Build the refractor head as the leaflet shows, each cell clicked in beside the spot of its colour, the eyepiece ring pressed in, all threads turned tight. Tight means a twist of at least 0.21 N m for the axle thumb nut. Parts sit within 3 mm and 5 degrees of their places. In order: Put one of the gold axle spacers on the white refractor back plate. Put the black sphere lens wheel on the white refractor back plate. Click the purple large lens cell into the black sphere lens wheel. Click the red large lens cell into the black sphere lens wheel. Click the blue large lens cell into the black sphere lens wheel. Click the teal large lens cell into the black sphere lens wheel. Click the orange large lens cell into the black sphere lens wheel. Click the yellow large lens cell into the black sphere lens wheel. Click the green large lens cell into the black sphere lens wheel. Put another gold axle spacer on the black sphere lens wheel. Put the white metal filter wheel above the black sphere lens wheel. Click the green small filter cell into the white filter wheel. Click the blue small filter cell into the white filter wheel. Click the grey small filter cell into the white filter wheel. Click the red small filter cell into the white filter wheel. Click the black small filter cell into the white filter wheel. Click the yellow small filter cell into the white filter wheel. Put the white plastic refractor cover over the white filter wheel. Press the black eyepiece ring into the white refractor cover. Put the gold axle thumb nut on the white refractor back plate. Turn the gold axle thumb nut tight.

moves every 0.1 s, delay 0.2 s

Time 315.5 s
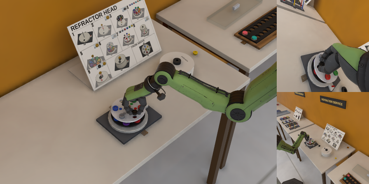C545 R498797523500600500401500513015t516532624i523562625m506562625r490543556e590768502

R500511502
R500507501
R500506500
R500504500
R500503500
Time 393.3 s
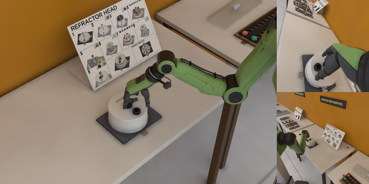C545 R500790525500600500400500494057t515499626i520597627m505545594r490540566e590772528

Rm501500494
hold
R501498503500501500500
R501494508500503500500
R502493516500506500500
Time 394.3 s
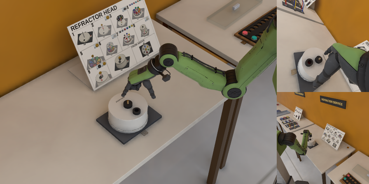C545 R501788537500600500400500510072t515488623i516605624m507544574r490540566e590772535

R505500527500510500500
R503500519500507500500
R502499511500504500500
hold
R500500501
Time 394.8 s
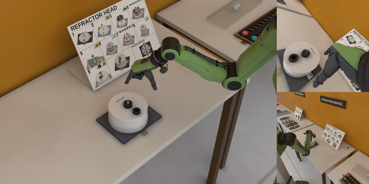C545 R504788550500600500404500529072t515488623i516605624m507544574r490540566e593772546

hold
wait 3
B503500495
B507500485
B513500472
R499501501 B518499461
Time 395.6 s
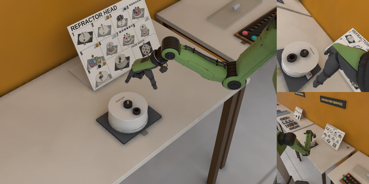C545 R504787551500600500404500529072t515488623i516605624m507544574r490540566e593772547

B523499452
R500501501500500500500 B527499444
B530498437
R500500501 B533498429
B535498426
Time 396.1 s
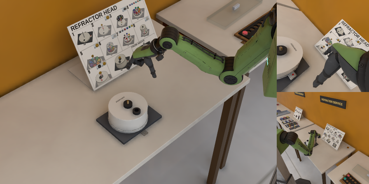C545 R504788573500600500410500544072t515488623i516605624m507544574r490540566e592772555

B537497423
B537497421
B537497423
B536497425
B535497428
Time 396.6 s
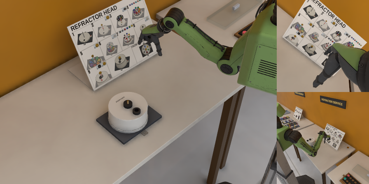C545 R513788608500600500424500565072t515488623i516605624m507544574r490540566e594772571

B533498434
B530498440
B525498447
B521499456
R501499499 B516499467
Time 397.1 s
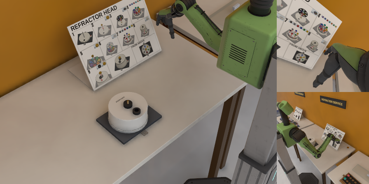C545 R533788645500600500446500584072t515488623i516605624m507544574r490540566e599772584

B511499477
R499499499 B506499487
hold
hold
hold
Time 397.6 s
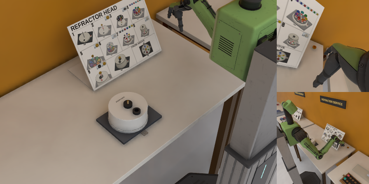C545 R544788657500600500456500590072t515488623i516605624m507544574r490540566e602772589

R500500500
hold
hold
hold
R494504506500499500500 B500500500
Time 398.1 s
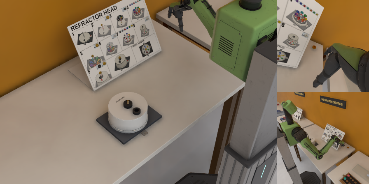C545 R544788657500600500456500590072t515488623i516605624m507544574r490540566e602772589

R487508513500498500500
R479513520500497500500
R473517525500496500500
R470519528500496500500
R469520530500496500500
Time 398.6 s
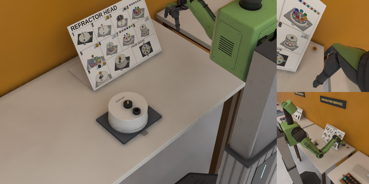C545 R540790661500600500455500589072t515488623i516605624m507544574r490540566e598770591

R469521530501496500500
R470521529501497501500
R477520523501498501500
R484518516501498500500
R492514508
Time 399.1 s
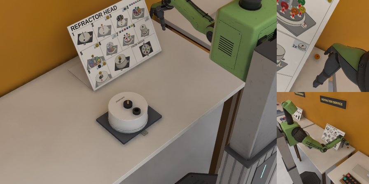C545 R522802678500600499448501585072t515488623i516605624m507544574r490540566e583758602

R497508503
R500504500
hold
R500501500500500500500
hold
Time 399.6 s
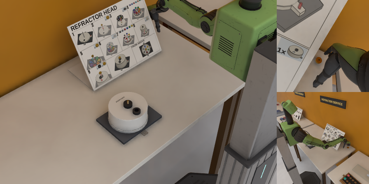C545 R518808682500600500446500584072t515488623i516605624m507544574r490540566e578752606

R500500500
hold
hold
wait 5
R499509500500499500500
R497518500
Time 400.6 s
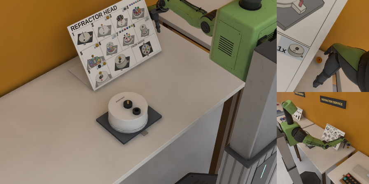C545 R518809682500600500446500584072t515488623i516605624m507544574r490540566e578752606

R497521499500499500500
R498518500
R499513500500499500500
R500508500
R500504500
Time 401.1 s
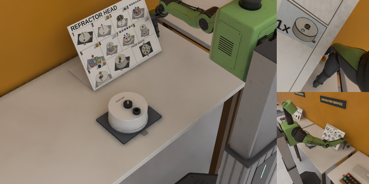C545 R517817682500600500445500583072t515488623i516605624m507544574r490540566e576749608

hold
hold
hold
Rt500513501
Rt500517501
Rt500515501
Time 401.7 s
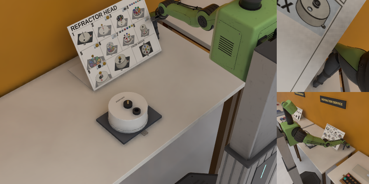C545 R517819682500600500444500583072t515488623i516606624m507544574r490540566e575747609

Rt500512500
Rt500514500
Rt500514500
Rt500503500i500496501
Rt500507499i499487503m500500498r500500498
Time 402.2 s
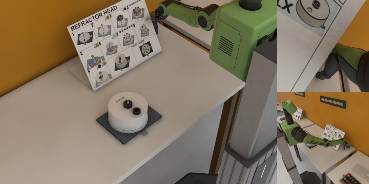C545 R517819682500600500444500583048t515512624i516606624m507544574r490540566e575747609

Rt501515498i500480504m500500497r500500497
Rt501518497i500480503m500500497r500500497
Ri501485501m500500497r500500497
R501501499500500500500t501507498i501489499m500500497r500500497
R501502499t500504499i501492499m500500497r500500497
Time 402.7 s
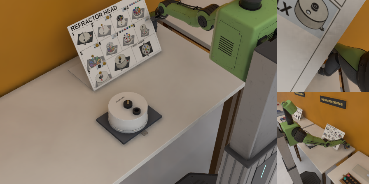C545 R517819683500600500444500583020t516530622i515587628m507544571r490540563e575747609

Rt500504500i500493499m500500497r500500497
Rt500503500i501486497m500500497r500501497
Rt500507501i500492498m500500497r500501497
Rt499499503i499503499m500500497
Rm500500501r500501501
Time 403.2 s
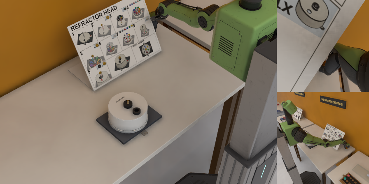C545 R517819682500600500444500583011t516534622i516576626m507544566r490541558e575748609

Rm500500504r500500504
Rm500499506r500499506
Rt499486500i500494500m500500506r500499506
Rt500485500m500500506r500499505
Rt499481499
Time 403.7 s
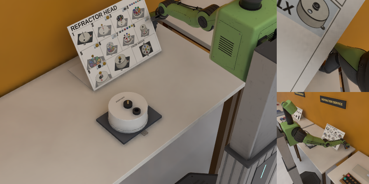C545 R517819682500600500444500583012t516534624i515580625m507543570r490541562e575747609

Rt500487499i501497500
Rt500494500
R500496500t500502501
R500487500t500504501
R499475500t500504500
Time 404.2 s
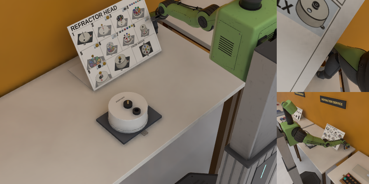C545 R517819682500600500444500583030t515514624i515575626m507544574r490540566e575748609

R500466500500501500500i499501500
R500473500
R500490502
R500503502
R500506501
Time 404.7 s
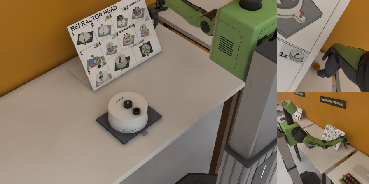C545 R517807682500600500445500584025t515519624i515575626m507544575r490540566e578752606

R500505500
hold
R499500500
hold
hold
